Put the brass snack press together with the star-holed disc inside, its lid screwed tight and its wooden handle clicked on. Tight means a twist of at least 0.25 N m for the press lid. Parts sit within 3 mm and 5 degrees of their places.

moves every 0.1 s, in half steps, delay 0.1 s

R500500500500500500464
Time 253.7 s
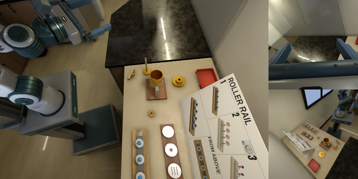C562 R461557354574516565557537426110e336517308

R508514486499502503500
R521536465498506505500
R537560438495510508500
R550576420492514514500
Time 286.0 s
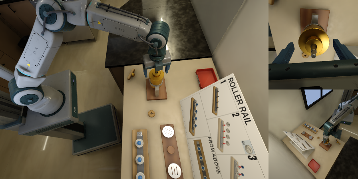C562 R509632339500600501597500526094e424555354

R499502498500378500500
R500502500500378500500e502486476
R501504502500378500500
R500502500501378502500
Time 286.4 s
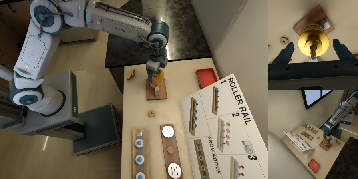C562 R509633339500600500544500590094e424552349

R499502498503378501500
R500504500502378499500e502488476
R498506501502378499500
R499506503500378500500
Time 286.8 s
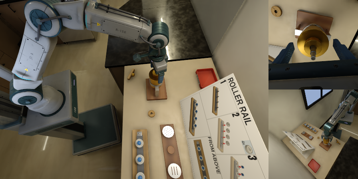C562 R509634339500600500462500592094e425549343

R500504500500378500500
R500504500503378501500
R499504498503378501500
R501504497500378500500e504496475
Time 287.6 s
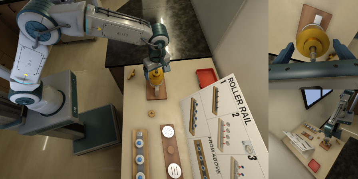C562 R508636340500600500414500450094e426547331

R500502500500380500500
R500500500500394500500e503500480
R500500500501416502500
R500500500502452499500
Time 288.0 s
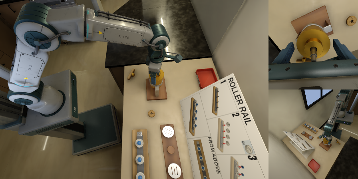C562 R508636339500600499477499403094e427547325

R500500500502482499500
hold
hold
R500502500500500500460
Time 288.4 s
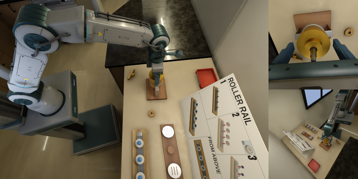C562 R508636339500600500499500400094e428547324

R500500500500500500460
R500500500500500500460
R501500502500500500460
R501500502500500500490
R501500502500520500490
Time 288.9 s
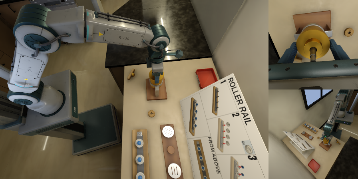C562 R508636339500600500499500400077e428547324

R501500502500552500490
R501500502500584500500
R500500500498606501500
R500500500498618501500
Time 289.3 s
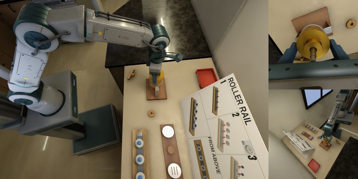C562 R509636339500600500468500405077e427547326

R500500500498622501500
R498500501498624501500
R498500501498624501500
R498500501498622501500
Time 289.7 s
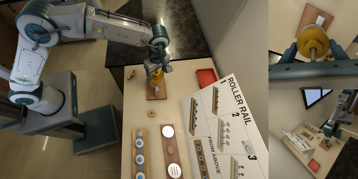C562 R509636339500600501408501460077e426547331

R497500499498622501500
R497500499498622501500
R497500499498622501500e499510537
R496500499499622503500
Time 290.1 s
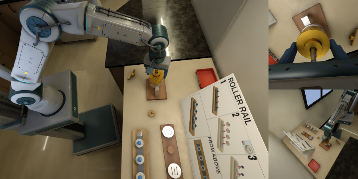C562 R509636339501600500410501543077e426548337

R496500499499622503500
R496500499499622503500
R496500499499622503500
R496500499499622503500e499518537
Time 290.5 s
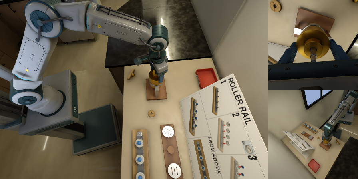C562 R509636339501600500472500596077e425550343

R496500499499624503500
R494500500498624501500
R494500502498622501500
R494500502499622503500
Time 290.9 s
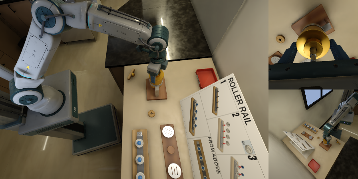C562 R509636339501600500555499584077e425553350

R496500501499622503500
R496500501499622503500e501526532
R496500501499622503500
R496500501499622503500
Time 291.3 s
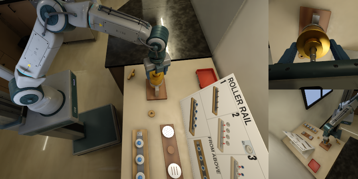C562 R509636339501600500599499514077e425557355

R496500501499622503500
R496500501499622503500e503530526
R498500501499622503500
R498500501499624503500
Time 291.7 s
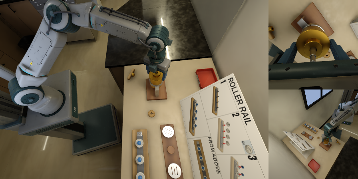C562 R509636339501600500576499435077e425561360

R498500501500624500500
R498500501500620500500
R496500501498608501500e503526520
R498500501497576499500
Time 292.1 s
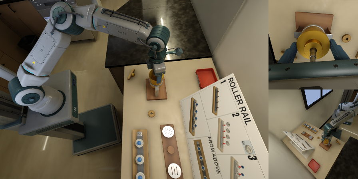C562 R509636339500600501507501400076e425566364

R497500499496540499500
hold
hold
R500502500
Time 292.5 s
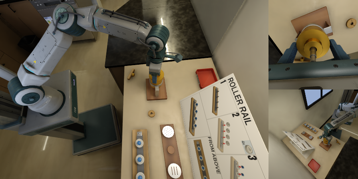C562 R508636339500600500475500403077e425568366

hold
hold
hold
R500504500
hold
hold
R500504500500504500533
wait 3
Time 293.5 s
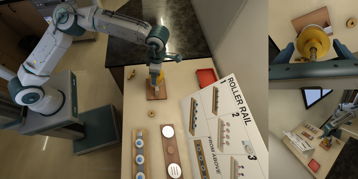C562 R508637339500600500474500403109e425568366

R496492499498496501500
R481470501492472503500
R459448504487442505500e461466523
R429450515480412509500
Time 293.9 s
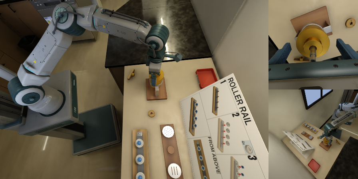C562 R507635339499600498480498402110e424567367

R409468520476392511500
R405490526473382512500
R412502528473380512500
R421516533471380513500
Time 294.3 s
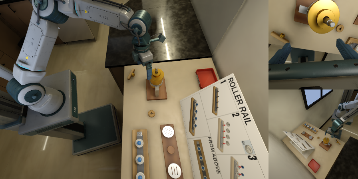C562 R491628343501598482547483413110e407556375

R429524539473380512500e394458524
R437534544473380512500
R448542549473380512500
R459552556472380510500
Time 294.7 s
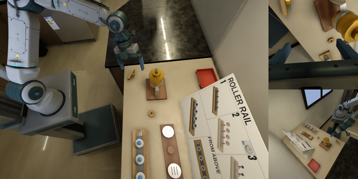C562 R477632350515594469596478482110e386547380

R469562560472382510500
R480578563473382512500
R490590559474390512500
R495588544482414509500
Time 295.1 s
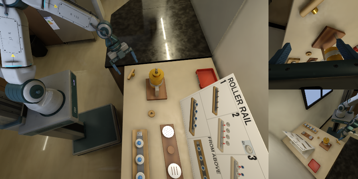C562 R470645362535589471578490562110e377543379

R498574529489444506500
R500544513495472504500
hold
R500500500
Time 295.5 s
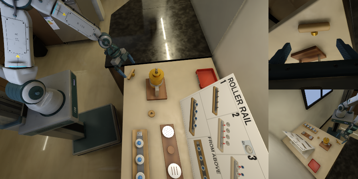C562 R469660368542588480543500590110e383545379

hold
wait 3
R500498500
hold
R500498500
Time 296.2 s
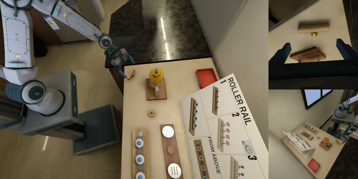C562 R469660369542588480543500590110e384545378

hold
hold
R502520499
R504542501500502500500
R504556501
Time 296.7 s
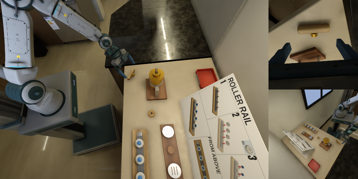C562 R470662369542588480543500590110e384545379

R504554501499502498500
R502544499
R503532501
R500518500
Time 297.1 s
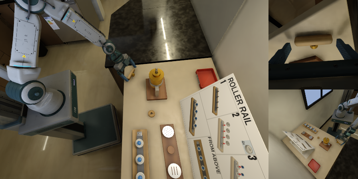C562 R471672369543588479544500590110e389553383

hold
hold
hold
hold
R500500500501500502460
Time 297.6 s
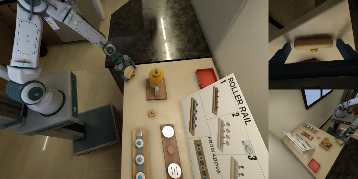C562 R470673369543588479544500590110e390554384

R500500500500500500460
R500498500500500500460
R500500500500500500490
R502480499498496501490
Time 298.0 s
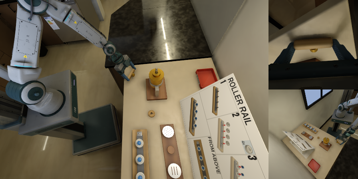C562 R470673369543588479544500590089e390554384

R506448498496488499490
R511414496483462500500
R517400489467428502500
R527402486452404503500
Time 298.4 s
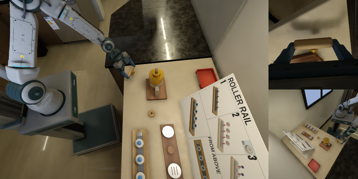C562 R471664369545587480533504594089e386548380

R530410483443396502500
R534420481438396499500
R535428481435398498500
R539434477433402497500
